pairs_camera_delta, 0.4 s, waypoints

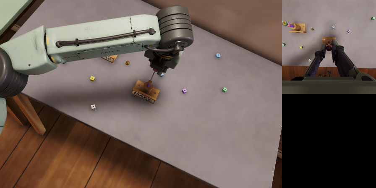R 49 -85 737, -7 17 98, 91 41 -1, 16. Camera 818, 17 -41 -89

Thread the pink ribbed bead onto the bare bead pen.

position x=-1 y=+2 z=+23 grip=-4
